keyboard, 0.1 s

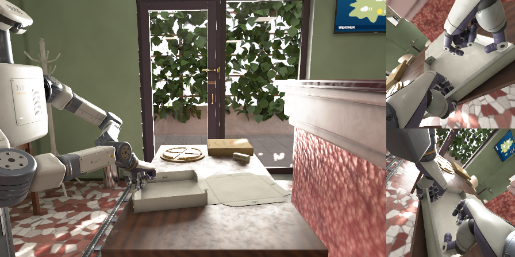R -192 398 938, 9 99 15, 48 -17 86, 28, tips 16 17 107, 16 77 108, 6 44 74, -9 40 66, -21 39 60. L -244 436 1045, 3 100 0, -99 3 -13, 23, tips 15 -30 123, 21 -68 126, 4 -67 125, -13 -65 122, -28 -64 109. Base. Camera 1282, 0 18 98, 100 1 0

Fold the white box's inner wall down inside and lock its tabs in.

R> x1 L> f1 j1 x1
